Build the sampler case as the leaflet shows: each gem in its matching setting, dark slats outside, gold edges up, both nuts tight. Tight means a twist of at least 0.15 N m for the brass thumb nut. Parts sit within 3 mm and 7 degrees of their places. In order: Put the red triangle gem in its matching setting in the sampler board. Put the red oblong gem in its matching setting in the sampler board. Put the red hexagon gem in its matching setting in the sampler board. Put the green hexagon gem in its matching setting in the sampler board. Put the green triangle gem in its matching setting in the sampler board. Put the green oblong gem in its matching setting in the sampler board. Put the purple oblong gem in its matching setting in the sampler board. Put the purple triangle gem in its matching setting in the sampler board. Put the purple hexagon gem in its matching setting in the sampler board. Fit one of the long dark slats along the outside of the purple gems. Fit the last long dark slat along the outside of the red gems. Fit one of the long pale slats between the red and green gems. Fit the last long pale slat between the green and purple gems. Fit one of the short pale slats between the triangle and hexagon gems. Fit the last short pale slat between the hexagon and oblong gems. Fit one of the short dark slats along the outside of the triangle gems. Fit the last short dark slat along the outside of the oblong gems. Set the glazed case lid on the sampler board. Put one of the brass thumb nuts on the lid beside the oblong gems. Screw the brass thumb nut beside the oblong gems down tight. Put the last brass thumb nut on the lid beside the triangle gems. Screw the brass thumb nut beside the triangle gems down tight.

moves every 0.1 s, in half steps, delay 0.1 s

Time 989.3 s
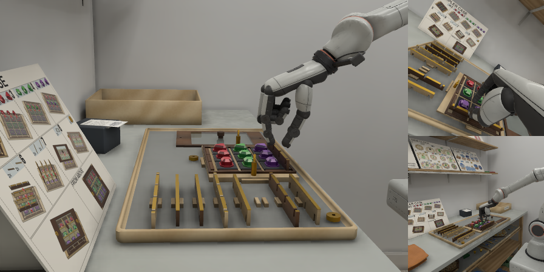C514 R544561494490600498400490503004t521548677i522585679m509562605r486557594l470555584e680463503

R491500387499498499500
R491500384
R490500380500498500500
R490502380
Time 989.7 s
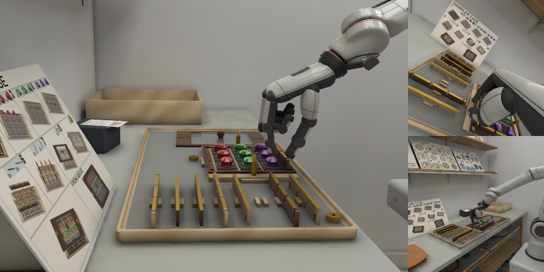C514 R542561470491600499400491502004t521548677i522585679m509562605r486557594l470555584e672462507

R490508385499498499500
R491516395499498499500
R494518424
R499516453497498500500
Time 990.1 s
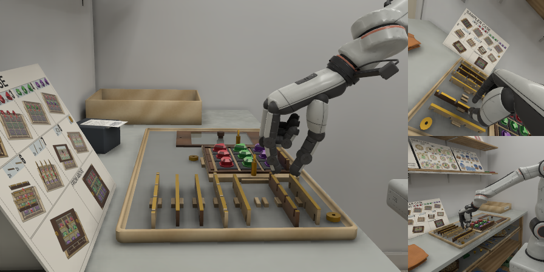C514 R540563444491600501400491500003t521548677i522585679m509562605r486557594l470555584e657460502

R500508480
R499502496
hold
hold
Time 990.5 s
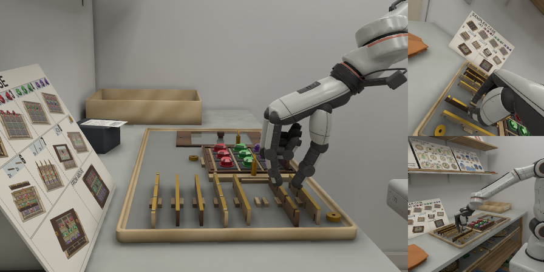C514 R539565437491600500400491500004t521548677i522585679m509562605r486557594l470555584e653460499

R503512503
R501526504
R500530503
R501526501
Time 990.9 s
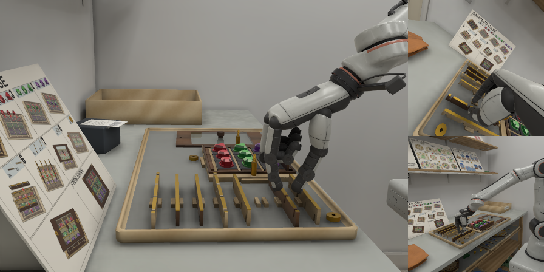C514 R540568438491600500400491500003t521548677i522585679m509562605r486557594l470555584e652460499

R501516501
R500510503
hold
hold
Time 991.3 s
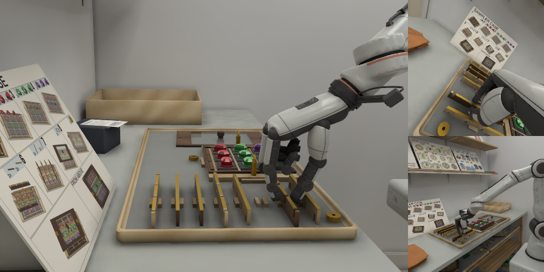C514 R539572438491600500400491500003t521548677i522585679m509562605r486557594l470555584e651461497

hold
R501498501t500505500i501494500
hold
Rt500505500i501493500
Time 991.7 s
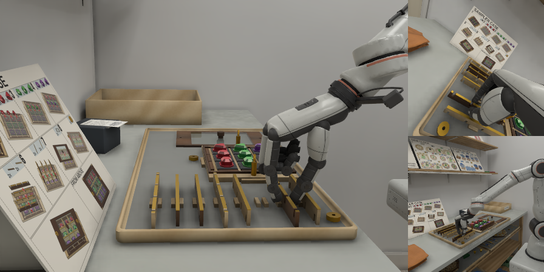C514 R539573438491600500400491500000t522551677i523582679m509562605r486557594l470555584e651461497

Rt500505500i500493500
Rt500505500
Rt500504499i501495498
Rt501509496i502489495m500500496r500501496l500501497
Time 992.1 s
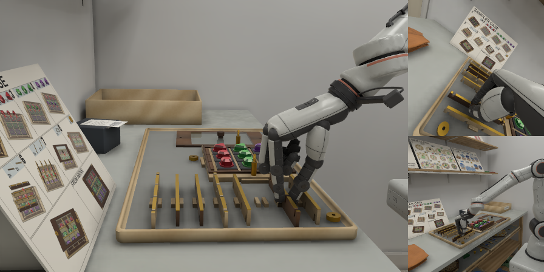C514 R539572438491600500400491500000t521554678i523578679m509562605r486557594l470555584e651461497

Rt502514494i503484493r500500496l501500496
Rt501515494m500500495r500500496l501501496
R501494501m500500495r500500496l501501496
R501484501i502485495r500500496
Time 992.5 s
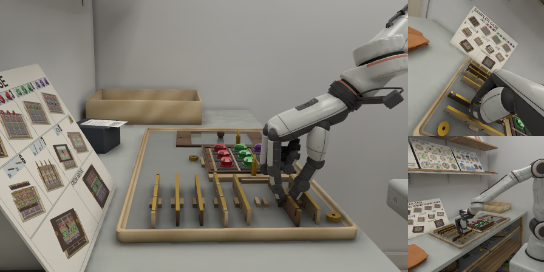C514 R539573438491600500400491500000t522555676i523576678m509562600r486557589l470556580e651461497

R501472501m500500496r500501496l500501497
R497454508m500500496r500501496l500501497
R492428520
R482418541m500500496r500501496l500501497
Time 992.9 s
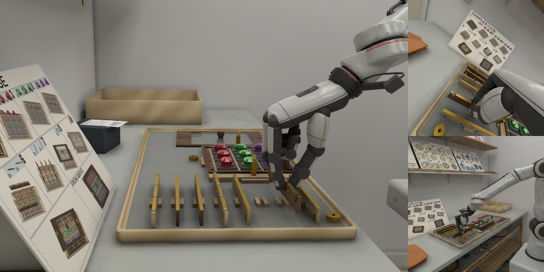C514 R539565439491600500400491500000t521555676i523576678m509562594r486558584l470558576e653460499

R468426564
R456446584m500501497r499501497l500501497
R452474593
R449490599m500502498r499502498l500501499
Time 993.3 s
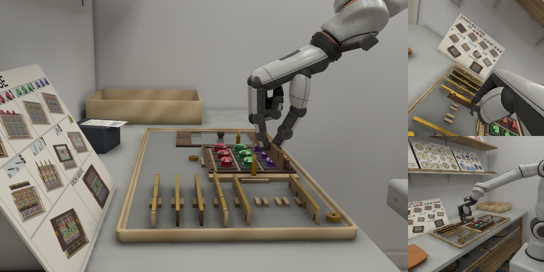C514 R531551454492600499400492500000t521555676i523576678m509563591r486559580l469559573e659460503

R449498599
R448498600
R448500600
R451510600
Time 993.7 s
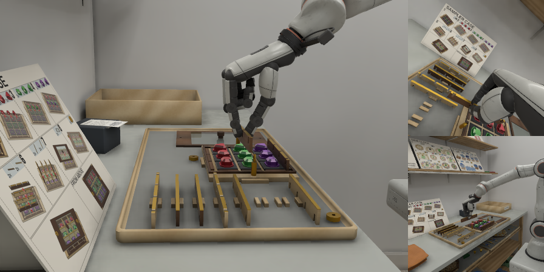C514 R520551475492600499400492499000t521555676i523576678m509564589r485560579l469560572e656460502

R451526598
R453546589
R463564574
R477562548
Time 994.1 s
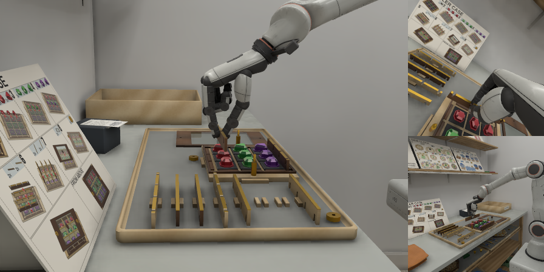C514 R509558495492600499400492499000t521555676i523576678m509564589r485560579l469560572e646461502

R490548527
R497526508
R501510501
hold
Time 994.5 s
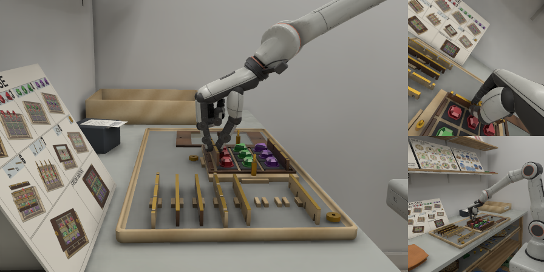C514 R506567500492600499400492500000t521555676i523576678m509564589r485560579l469560572e639462503

hold
hold
hold
R503502500501504501500
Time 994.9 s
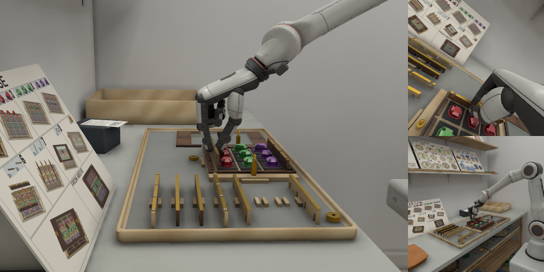C514 R506567500491600500400491500000t521555676i523576678m509564589r485560579l469560572e639462503

R503504500503506503500
R501504499
R500504500
R501506501
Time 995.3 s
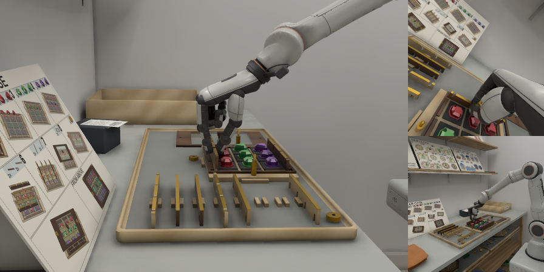C514 R506568500490600501401490502000t521555676i523576678m509564589r485560579l469560572e639462503

R503506500
R503508500
R501508501
R501506501t502514496r500501500
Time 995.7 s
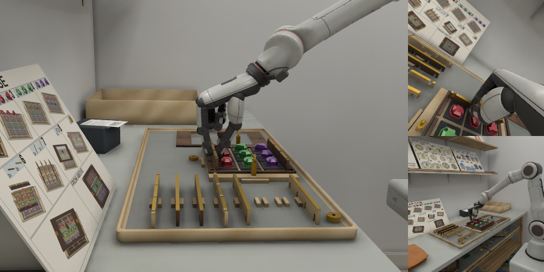C514 R506570500490599501401490502000t521555676i523576678m509564589r485560579l469560572e638462503

hold
hold
Rt501507498i501492497
Rt500500499i500499500r500499500
Rt500499500i500501500
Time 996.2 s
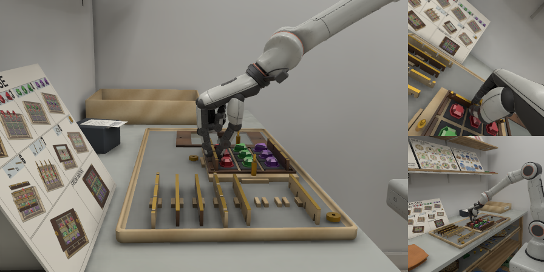C514 R506570500490600501401490502000t521555676i523577678m509564589r486561579l469560572e638462503

Rt500499500i500501500
Rt500498500i500502500
Rt500498500i499503500
Rt501494500i499508499m500497504r500499505l501498504
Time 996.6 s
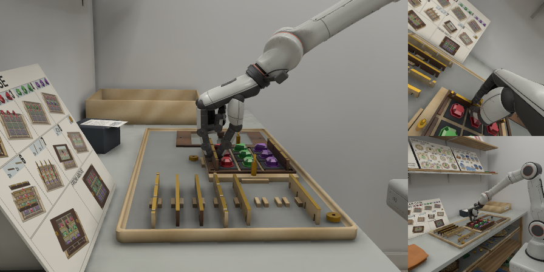C514 R506570500490600501400490502000t521552676i523579679m509564589r486560580l469560572e638462503

Ri499506499m500499505l500498504
Rt500494500m500498510r500496506l501497508
Rm500500507r500498508l500499505
R503490500t499496501m500500504l500501504
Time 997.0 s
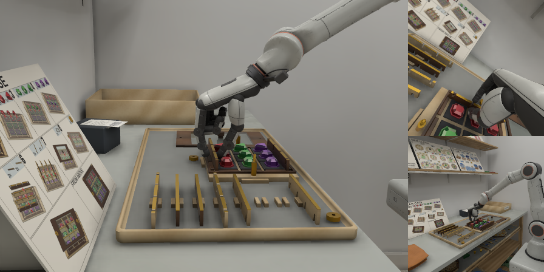C514 R506570500490600501401490502005t522547676i522585678m509562598r486557586l469556579e638462503

R503478500i500499500m499500503r500501505l501500502
R501464499t499500501m499500503r500500503l501500502
R501456496t500504500m500500503r500500502
R503460477m500500503l500499502
